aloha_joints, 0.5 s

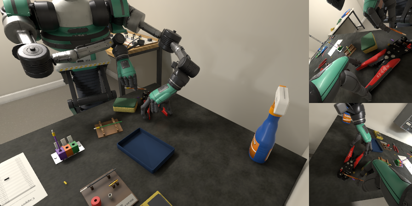R joints 77 -4 -94 107 33 -102 118, 337 179 53, -1 19 -98, 99 -16 -4, 0, tips 15 39 124, 16 54 125, 7 44 66, -10 42 59, -22 41 53. L joints 62 45 -55 75 102 -84 -83, 521 207 18, 1 -3 -100, 23 97 -2, 94, tips 15 8 124, 24 -102 126, 6 -102 126, -9 -41 66, -21 -40 59. Torso joints 224. Base. Camera 1059 -67 457, -76 36 -54, 43 90 0
[1.081, 0.784, -0.954, 1.315, 1.776, -1.465, -1.450, 0.98, 0.015, 0.008, 0.124, 0.024, -0.102, 0.126, 0.006, -0.102, 0.126, -0.009, -0.041, 0.066, -0.021, -0.040, 0.059, 1.347, -0.065, -1.634, 1.864, 0.580, -1.784, 2.064, 0.00, 0.015, 0.039, 0.124, 0.016, 0.054, 0.125, 0.007, 0.044, 0.066, -0.010, 0.042, 0.059, -0.022, 0.041, 0.053, 0.224, 0.000, 0.000, 0.000]

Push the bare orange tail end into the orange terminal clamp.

[1.081, 0.784, -0.953, 1.315, 1.777, -1.465, -1.451, 0.73, 0.016, -0.012, 0.128, 0.023, -0.093, 0.128, 0.006, -0.092, 0.126, -0.010, -0.041, 0.061, -0.021, -0.040, 0.056, 1.370, -0.144, -1.616, 1.787, 0.646, -1.877, 2.005, 0.00, 0.016, 0.045, 0.122, 0.017, 0.048, 0.123, 0.007, 0.044, 0.066, -0.010, 0.042, 0.058, -0.021, 0.041, 0.053, 0.224, 0.000, 0.000, 0.000]
